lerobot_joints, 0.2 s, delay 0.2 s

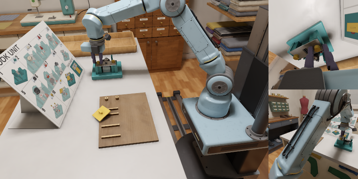R joints 26 32 18 77 -35 86 -105, 600 -154 86, -1 -1 -100, 95 -32 0, 24. Torso joints 327. Camera 533 727 542, -8 -81 -59, -99 12 -3
{"j1.pos": 26.5, "j2.pos": 32.1, "j3.pos": 17.6, "j4.pos": 77.4, "j5.pos": -35.2, "j6.pos": 85.8, "j7.pos": -104.6, "grip.pos": 33, "t1.pos": 327.2}

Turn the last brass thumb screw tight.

{"j1.pos": 29.4, "j2.pos": 32.9, "j3.pos": 21.9, "j4.pos": 77.0, "j5.pos": -37.5, "j6.pos": 86.3, "j7.pos": -125.1, "grip.pos": 12, "t1.pos": 327.3}
